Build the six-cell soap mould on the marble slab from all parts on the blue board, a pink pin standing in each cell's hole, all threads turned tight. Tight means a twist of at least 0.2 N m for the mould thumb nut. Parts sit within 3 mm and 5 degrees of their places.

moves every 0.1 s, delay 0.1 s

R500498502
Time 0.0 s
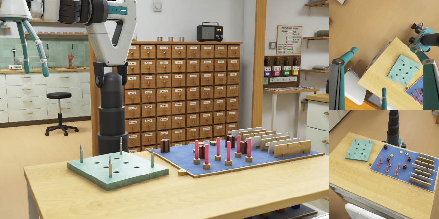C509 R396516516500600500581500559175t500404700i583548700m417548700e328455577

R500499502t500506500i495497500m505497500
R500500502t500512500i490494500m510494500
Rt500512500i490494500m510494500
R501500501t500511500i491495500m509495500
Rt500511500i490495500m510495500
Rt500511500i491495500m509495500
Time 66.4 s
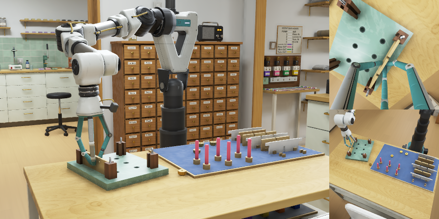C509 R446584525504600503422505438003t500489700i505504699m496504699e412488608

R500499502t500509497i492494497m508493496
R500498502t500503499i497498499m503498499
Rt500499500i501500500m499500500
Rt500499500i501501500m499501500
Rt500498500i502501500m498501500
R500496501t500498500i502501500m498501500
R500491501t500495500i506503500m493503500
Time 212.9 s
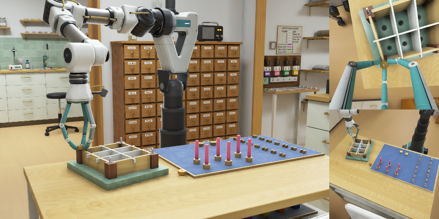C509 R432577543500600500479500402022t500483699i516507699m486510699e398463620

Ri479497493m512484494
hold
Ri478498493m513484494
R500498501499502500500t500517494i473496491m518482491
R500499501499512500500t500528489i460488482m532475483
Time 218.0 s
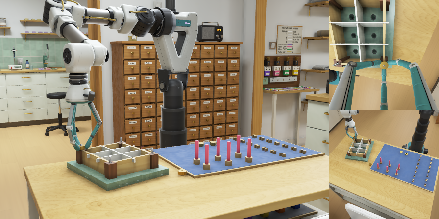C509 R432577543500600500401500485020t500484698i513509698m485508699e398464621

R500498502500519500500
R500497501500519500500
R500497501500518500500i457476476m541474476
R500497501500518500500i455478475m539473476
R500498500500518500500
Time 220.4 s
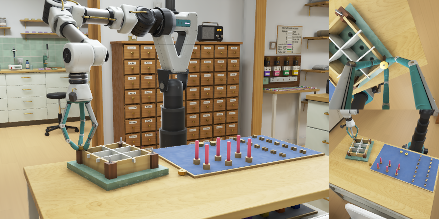C509 R432577543500600499413501550025t500481698i518502698m488516699e398463621

Rt500493501i505511501m492499501
Rt500496501m493497501
Rt500500501i501504501
Rm498498500
Ri499500500
hold
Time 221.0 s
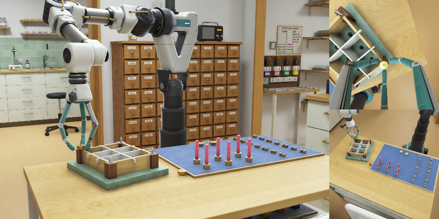C509 R432577543500600500413500550038t500475700i522513700m478513700e398463621

hold
R500498501500484500500
R500498502500467501500
R501497502500454501500
R501497502500453500500
R501497501500467500500
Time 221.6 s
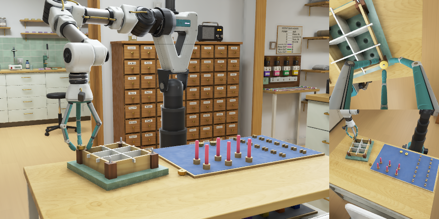C509 R432577543500600500401500513038t500475700i522513700m478513700e398463620

R500498501500483500500
hold
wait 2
Rt500503500i498499500m503498500
Rt500505500i496498500m504497500
Rt500505500i496498500m504497500
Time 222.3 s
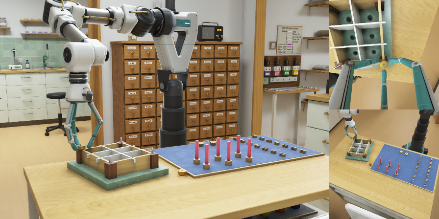C509 R432576543500600500400500491037t500476700i522513700m479513700e398463620

Rt500505500i496498500m505497500
Rt500505500i496497500m505497500
Rt500501500i496497500m505497500
Ri496497500m500500499
Rt500514495i484491494m517490493
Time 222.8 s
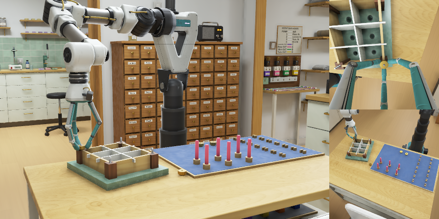C509 R432576543500600500400500491025t500481700i516509700m484509700e398463620

Rt500528489i468482485m533481484
Rt500530488i466481482m536480482
Rt500526490i470481485m533482484
hold
R500498502500501500500
R500498502500506500500t500527490i468480484m535481483
R500498502500513500500t500531487i464477480m539478479
R500498501500518500500t500529488i465478481m537479481
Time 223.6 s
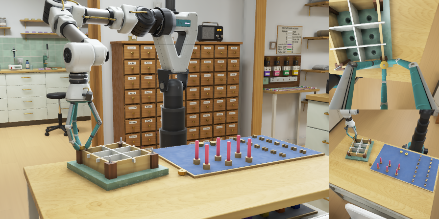C509 R432577543500600500400500495020t500484699i514509699m486508699e398463620

R500498501500520500500t500525491i469482485m531481485
R500498501500519500500m530480485
R500498501499518500500t500529489i463483482m533476482
R500498501499517500500t500532487i457482478m536472479
R500498500499517500500t500535484i453481474m538469475
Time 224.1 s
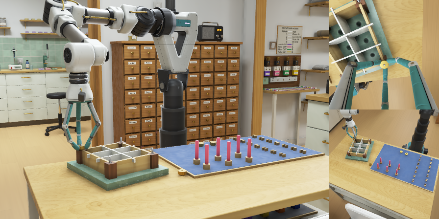C509 R432577544500600500403500523020t500484698i517505699m489511699e398463620

R500498500500517500500i452482474m537468476
R499498500500516500500t500535485i450484474m535466476
R499497500500515500500i450486474m533464476
R499497500499515500500i448487474m532462476
R498497499499514500500i447489474m531461476
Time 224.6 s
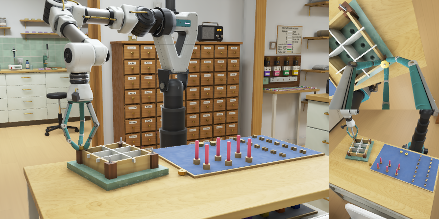C509 R432577544500600500411500545020t500484698i519502699m493513698e398463620

R498498500500513500500i447490474m530459476
R500497502t501534485i450493475m532457474
R500497502500505500500t501534485i451495476m531455474
hold
Rt501534485i450497476m530453473
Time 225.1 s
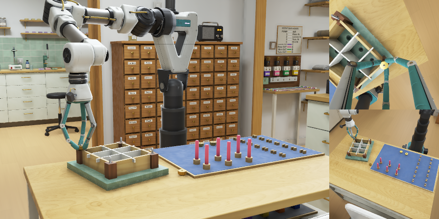C509 R432577543500600500418500557019t500484698i515500698m491514699e398463620

Rt501534485i450499476m529452473
Rt501526490i461494483m527463480
Rt500509497i487498496m509489496
Rt500499500i501500500m500501500
Rt500499500i501501500m499501500
Rt500499500i501502500m498500500
Rt500499500i501502500m498500500
Rt500495500i505506500m492501500
R501499502t500492500i505509500m491500500
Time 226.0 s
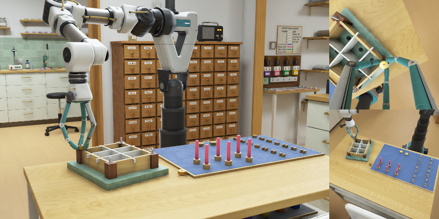C509 R432576543500600500418500558026t500480698i519502699m489516699e398463620

Rt500494501i503508501m492498501
Rt500499501i500505501
Ri499503501m498498501
Rt500501500m499498500
Ri500501500
hold
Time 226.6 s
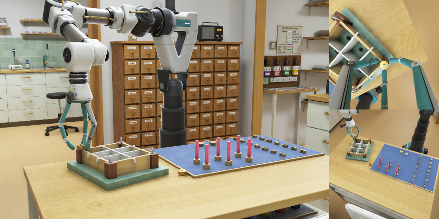C509 R432576543500600500418500558038t500475699i522512700m479513700e398463620

hold
R500498501500476500500
R500498501500453500500
R500499501500436500500
R501499502500436500500
R501499502499454500500
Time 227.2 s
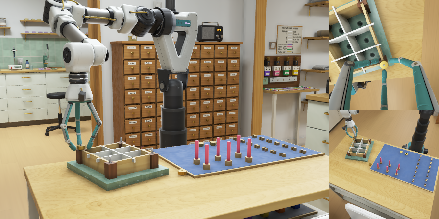C509 R432577543500600500400500507038t500475699i522512700m479513700e398463620

hold
R500498501
R500498501500499500500
hold
hold
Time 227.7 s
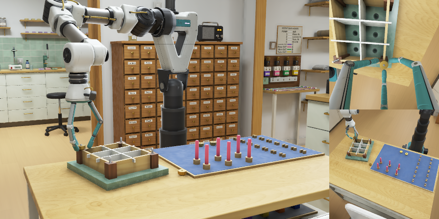C509 R432577543500600500403500477038t500475699i522512700m479513700e398463620

Rt500502500i497499500m503498500
Rt500504500i495497500m505497500
Rt500504500
Rt500504500i495497500m505497500
Rt500504500i495497500m505497500
Rt500504501i495497500m501499500
